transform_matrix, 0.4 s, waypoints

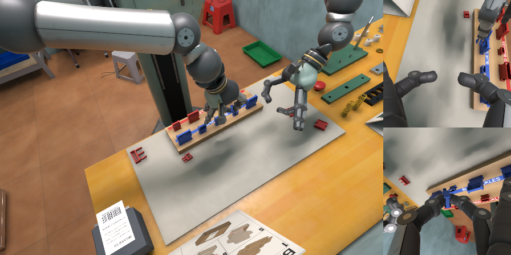R 498 19 143, -5 39 -92, -50 -81 -32, 0, tips 0 -9 144, 23 88 141, 0 7 146, -23 87 141. L 563 117 146, 2 -72 -70, -100 -6 3, 29, tips 0 25 128, 23 -96 135, 0 -22 130, -23 -95 135. Base. Camera 841 -244 646, -56 20 -80, 48 87 -12
right matrix: 0.867 -0.496 -0.047 0.498 -0.441 -0.809 0.388 0.019 -0.231 -0.316 -0.920 0.143; gripper: 0.000; thumb: 0.000 -0.009 0.144; index: 0.023 0.088 0.141; middle: 0.000 0.007 0.146; ring: -0.023 0.087 0.141
left matrix: 0.063 -0.998 0.021 0.563 -0.694 -0.058 -0.718 0.117 0.718 0.031 -0.696 0.146; gripper: 0.029; thumb: 0.000 0.025 0.128; index: 0.023 -0.096 0.135; middle: 0.000 -0.022 0.130; ring: -0.023 -0.095 0.135
base: 0.000 0.000 0.000

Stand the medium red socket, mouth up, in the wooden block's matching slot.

right matrix: 0.334 -0.934 -0.130 0.464 -0.928 -0.350 0.126 0.055 -0.163 0.079 -0.983 0.125; thumb: 0.000 0.017 0.127; index: 0.023 0.089 0.140; middle: 0.000 -0.035 0.114; ring: -0.023 0.088 0.141
left matrix: 0.250 -0.968 0.013 0.614 -0.916 -0.241 -0.321 0.225 0.314 0.068 -0.947 0.106; gripper: 0.045; thumb: 0.000 0.033 0.128; index: 0.023 -0.103 0.129; middle: 0.000 -0.030 0.130; ring: -0.023 -0.102 0.130
